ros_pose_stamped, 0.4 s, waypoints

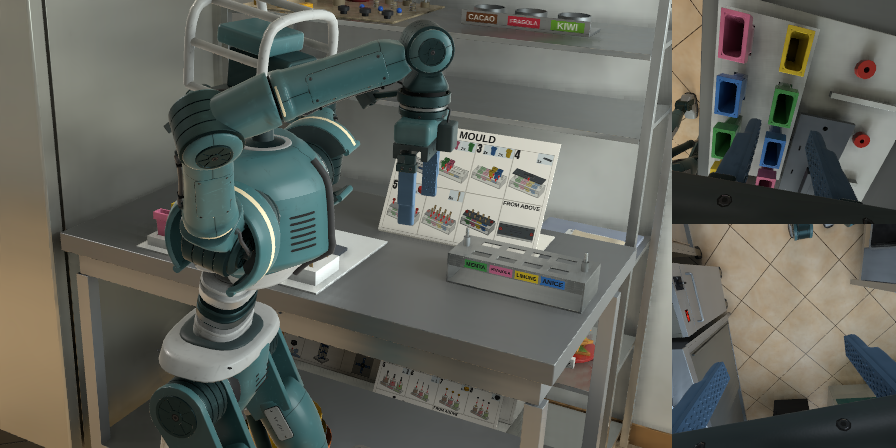R 387 -294 492, 0 0 -100, 0 100 0, 110. L -360 524 164, 1 0 -100, 18 98 1, 44. Base. Camera 680 -1477 930, -30 88 -36, 94 33 2
right_pose: {position: {x: 0.3870, y: -0.2944, z: 0.4919}, orientation: {x: 0.000, y: -1.000, z: -0.001, w: 0.000}}
right_gripper: {position: 0.1100}
left_pose: {position: {x: -0.3603, y: 0.5245, z: 0.1639}, orientation: {x: 0.090, y: 0.996, z: 0.002, w: 0.006}}
left_gripper: {position: 0.0437}
base: {forward: 0.0000, left: 0.0000, turn_left: 0.000}

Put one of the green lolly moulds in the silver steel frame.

right_pose: {position: {x: 0.3867, y: -0.2941, z: 0.4920}, orientation: {x: 0.000, y: -1.000, z: -0.001, w: 0.000}}
left_pose: {position: {x: -0.3608, y: 0.5229, z: 0.0876}, orientation: {x: 0.083, y: 0.997, z: 0.000, w: -0.001}}
base: {forward: -0.0001, left: -0.0001, turn_left: 0.000}
